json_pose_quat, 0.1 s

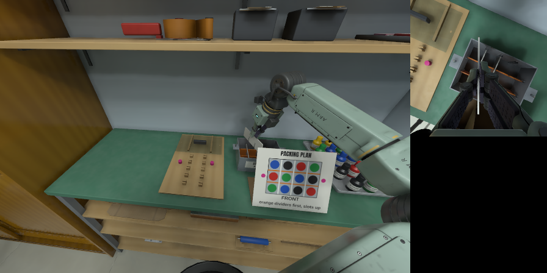R 763 -146 171, 32 14 -94, 40 -92 0, 2. Base. Camera 243 9 527, 80 9 -60, 11 -99 0
{"arm": {"position": [0.763, -0.146, 0.171], "rotation": [0.038, -0.964, -0.200, -0.173], "gripper": 0.002}, "base": [0.000, 0.000, 0.000]}

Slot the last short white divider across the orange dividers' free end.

{"arm": {"position": [0.764, -0.181, 0.170], "rotation": [0.019, -0.977, -0.118, -0.175], "gripper": 0.000}}
